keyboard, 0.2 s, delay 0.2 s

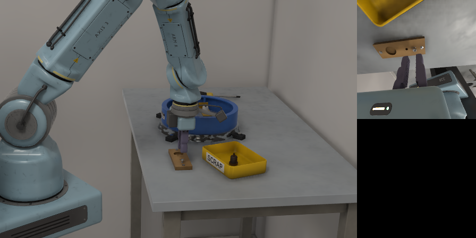R 31 554 1400, 0 100 0, 24 0 -97, 15. Camera 609, 1 32 95, 100 -3 0

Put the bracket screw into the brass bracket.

> f3
